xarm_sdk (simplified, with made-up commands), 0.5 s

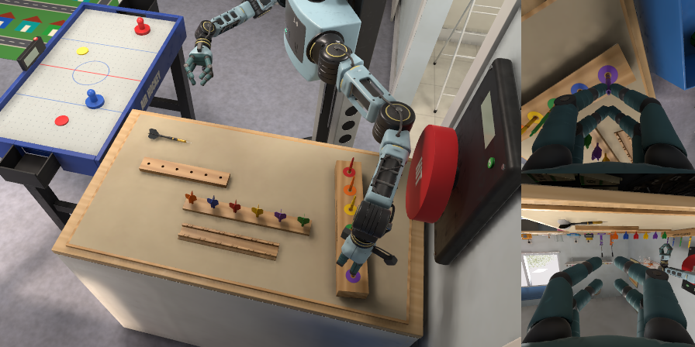R 452 -51 121, 33 92 -19, -94 34 0, 15, tips 18 -16 131, 19 16 131, -19 16 131, -19 -16 131. L 198 756 125, 2 0 -100, 80 60 2, 0, tips 18 9 130, 19 -8 130, -19 -5 130, -19 6 130. Base. Camera 547 1124 1142, -16 -56 -81, -96 27 0
right.set_servo_cartesian([452.1, -50.5, 120.7, 179.4, 79.2, -110.5])
right.set_gripper_position(117)
right.move_thumb(18.2, -15.7, 131.3)
right.move_index(18.6, 15.9, 131.3)
right.move_middle(-18.6, 16.4, 131.4)
right.move_ring(-18.6, -16.1, 131.3)
left.set_servo_cartesian([197.7, 755.5, 124.5, 179.1, 0.5, 127.1])
left.set_gripper_position(2)
left.move_thumb(18.5, 8.6, 130.3)
left.move_index(18.6, -7.8, 130.2)
left.move_middle(-18.6, -4.9, 129.9)
left.move_ring(-18.6, 5.5, 129.9)
base.move(0.0, 0.0, 0.0)

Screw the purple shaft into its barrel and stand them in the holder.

right.set_servo_cartesian([452.2, -50.6, 120.6, 179.2, 79.3, -110.7])
right.set_gripper_position(118)
right.move_thumb(18.2, -15.8, 131.3)
right.move_index(18.6, 16.0, 131.4)
right.move_middle(-18.6, 16.3, 131.6)
right.move_ring(-18.6, -16.1, 131.5)
left.set_servo_cartesian([197.9, 754.8, 121.3, 179.1, 0.6, 127.1])
left.set_gripper_position(0)
left.move_thumb(18.5, -4.7, 123.7)
left.move_index(18.6, 13.3, 118.9)
left.move_middle(-18.6, 14.0, 118.7)
left.move_ring(-18.6, -13.7, 118.6)
